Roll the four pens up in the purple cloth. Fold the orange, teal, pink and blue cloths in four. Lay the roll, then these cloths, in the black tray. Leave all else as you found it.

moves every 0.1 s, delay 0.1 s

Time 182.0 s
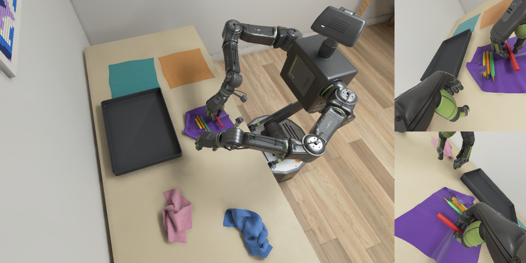C559 R520755426500600501420501440010t515533625i521559625m504558625r487555622l473555609e542694518 L512741378500600500586500450039t515480624i521426626m504426625r487426622l472423609e606702356

R492505493
R494505495t499511496m500499500
R495505497500499501500
R497505498
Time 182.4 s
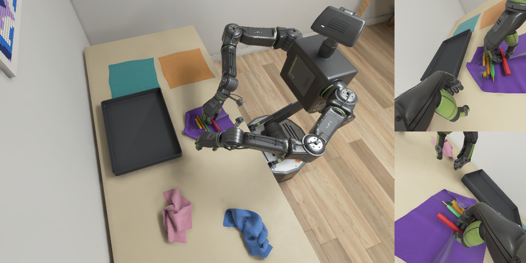C559 R516758424500600501421500439010t515533624i521559625m504558626r487555622l473555609e542697516 L512741378500600500586500450039t515480624i521426626m504426625r487426622l472423609e606702356

R498505499t501511497i499493498m500496498l500499500
hold
hold
hold
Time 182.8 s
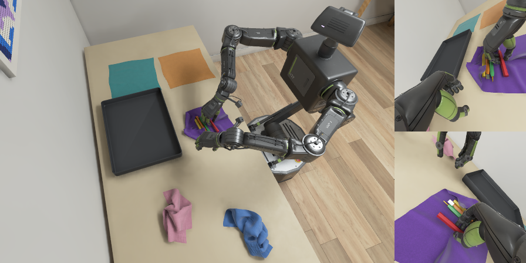C559 R516759423500600500421500439010t515533624i521559626m504557625r487554622l473554609e542698515 L512741378500600500586500450039t515480624i521426626m504426625r487426622l472423609e606702356

hold
hold
R501499502
hold
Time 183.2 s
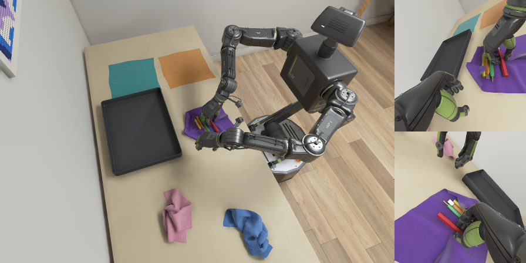C559 R516759423500600500421500439010t515533624i521559626m504557625r487554622l473554609e542698515 L512741378500600500586500450039t515480624i521426626m504426625r487426622l472423609e606702356

R500500502
hold
hold
R502499502m500497499
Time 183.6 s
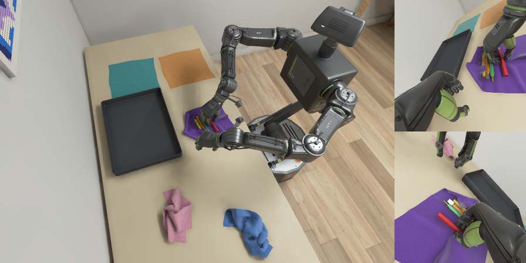C559 R516759423500600500421500439010t515533624i521559626m504557625r487554622l473554609e542698516 L512741378500600500586500450039t515480624i521426626m504426625r487426622l472423609e606702356

Rt500507498i500496499m500499500r500501500l499503500e500498499
Rt500501499i500501499m500503500r500504500l500506500
Rt500497500i500505500m500506500r500510501l500508500
R501500501m500506500r500509500l500507500
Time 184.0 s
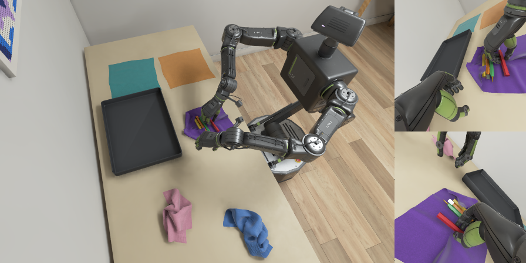C559 R516759424500600501421500439012t515533624i521560625m504559625r487557622l472558609e542697516 L512741378500600500586500450039t515480624i521426626m504426625r487426622l472423609e606701356

Rt500497500i500504500m501505500l500507500
R501499501i500501500m501503500r500502499
Rt500499500
hold
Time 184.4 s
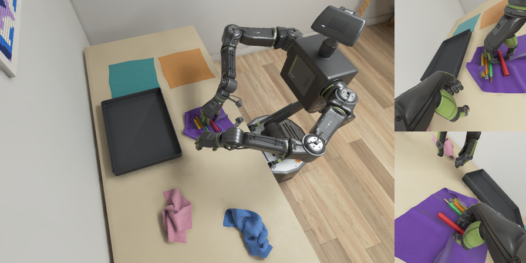C559 R516759424500600500421500439020t515530624i521564626m505565625r487565621l473566609e542697516 L512741378500600500586500450039t515480624i521426626m504426625r487426622l472423609e606702356

R501497501i500501500l500501500
R501493501m499500500
R501488501t500499500i500502500m499501500r500502500l500502500
R501485502
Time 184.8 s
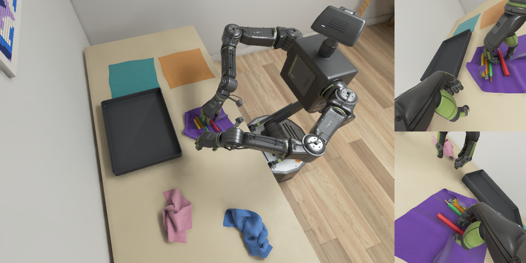C559 R516757424500600500421500439021t515529624i521565626m504565625r487565621l473567609e542696516 L512741378500600500586500450039t515480624i521426626m504426625r487426622l472423609e606702356

R497481506500499499500t500496500i500504500m500504500r500504500l500504500
R490478513500497499500
R482479521500494500500t500495500i500504500m500504500r500504500l500505500e501493521
R476483528499492500500l500503500e502494528
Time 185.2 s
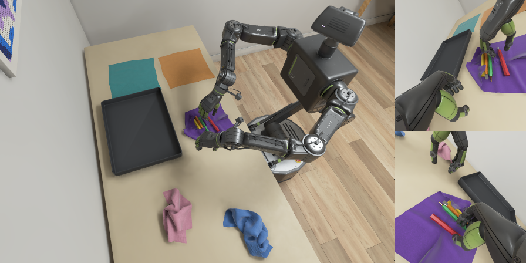C559 R514750427500600501423501436028t515526624i521568626m504569625r487569621l473571609e542694519 L512741378500600500586500450039t515480624i521426626m504426625r487426622l472423609e606701356

R472486533499491500500t500496500i500503500m500503500r500504500l500503500e502499530
R470490534500490500500l500502500 L500498501
R470492534500490500500t500497500i500503500m500503500r500503500l500503500
R470493534500490500500
